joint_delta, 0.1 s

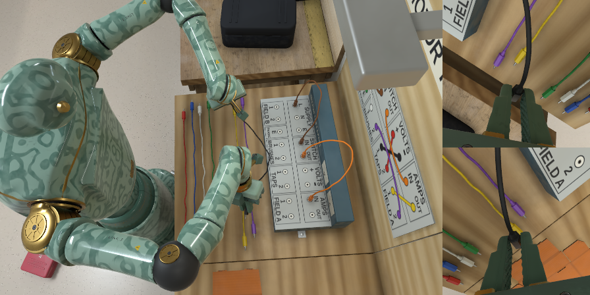R joints 115 23 -117 97 122 -102 38, 519 -167 130, 10 -33 -94, 89 -39 23, 12. L joints 116 27 -116 103 122 -106 36, 496 190 135, 8 36 -93, -93 -30 -19, 12. Torso joints 282. Base. Camera 513 -391 1109, -5 39 -92, 100 -6 -8

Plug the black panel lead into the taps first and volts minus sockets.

R510531531500474544520488 L519517535505496534519488 B500500500
